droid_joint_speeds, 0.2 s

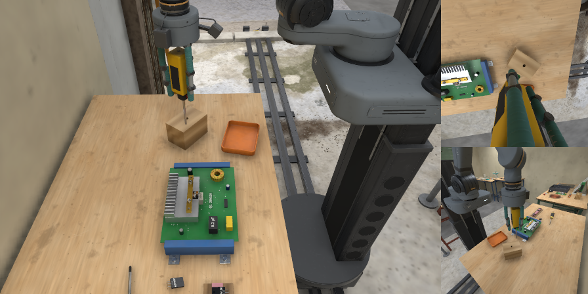R joints 8 -17 17 123 -11 46 -39, 503 33 197, -1 1 -100, 58 -81 -2, 51. Torso joints 810. Base. Camera 418 735 657, -1 -73 -69, -100 2 0

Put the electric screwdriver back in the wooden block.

[0.30, 0.09, 0.04, -0.02, 0.00, -0.02, -0.37, 0.67, 0.000, 0.000, 0.000, 0.00]
